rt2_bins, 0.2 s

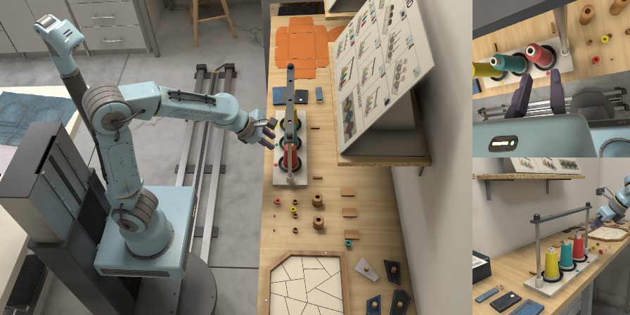R 465 175 162, 65 2 -76, -4 -100 -6, 30. Base. Camera 538 -698 1169, -13 63 -77, 99 9 -10

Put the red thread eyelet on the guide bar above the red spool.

0 131 97 105 125 135 106 149 128 128 128
